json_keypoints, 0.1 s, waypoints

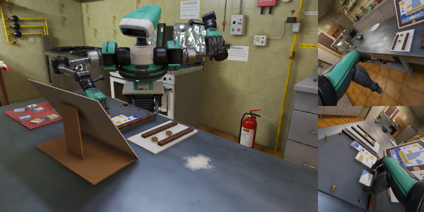R 541 -177 43, 13 12 -98, 71 68 17, 37, tips 16 9 124, 16 77 125, 7 45 63, -10 43 56, -22 42 51. L 379 366 307, 16 0 -99, -99 0 -16, 96, tips 15 12 123, 21 -106 124, 4 -106 125, -13 -107 122, -28 -104 102. Base. Camera 1627 69 468, -94 2 -34, 3 100 -1
{"right": {"points": [525.9, -191.6, 161.3, 520.8, -196.4, 38.2, 561.2, -157.8, 48.1], "thumb": [15.7, 9.1, 124.1], "index": [15.6, 76.8, 125.3], "middle": [6.5, 44.8, 62.7], "ring": [-10.3, 43.2, 56.2], "little": [-22.0, 42.0, 51.1]}, "left": {"points": [360.0, 365.4, 425.6, 321.6, 365.5, 297.9, 436.1, 365.9, 316.2], "thumb": [15.0, 12.0, 123.1], "index": [21.1, -105.7, 124.2], "middle": [4.0, -106.2, 125.3], "ring": [-12.5, -106.9, 121.5], "little": [-28.1, -104.4, 102.2]}, "base": [0.0, 0.0, 0.000]}

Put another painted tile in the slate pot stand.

{"right": {"points": [539.6, -180.7, 161.2, 533.9, -185.4, 37.8, 576.2, -145.2, 48.6], "thumb": [16.0, 7.7, 124.1], "index": [15.6, 77.1, 125.3], "ring": [-10.7, 42.6, 55.7], "little": [-21.1, 40.5, 51.7]}, "left": {"points": [362.2, 366.7, 426.5, 322.1, 366.2, 299.4, 436.9, 367.2, 316.0]}, "base": [-0.2, -0.3, 0.001]}
